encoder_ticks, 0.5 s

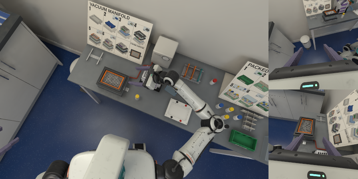R joints 72 51 -64 101 -82 58 -22, 548 -96 160, 31 68 -66, 91 -42 0, 88. L joints 123 132 -75 107 -62 105 -42, 220 531 244, 62 -36 -70, -50 -86 0, 95. Torso joints 358. Base. Camera 187 -85 1136, 27 -1 -96, -2 -100 0
2866,2624,1319,3194,1111,2707,1798,88,3451,3545,1192,3261,1339,3239,1569,95,358,0,0,2048

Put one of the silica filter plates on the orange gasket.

2840,2749,1400,3112,1269,2806,1593,99,3451,3545,1192,3262,1338,3239,1570,95,358,0,0,2048
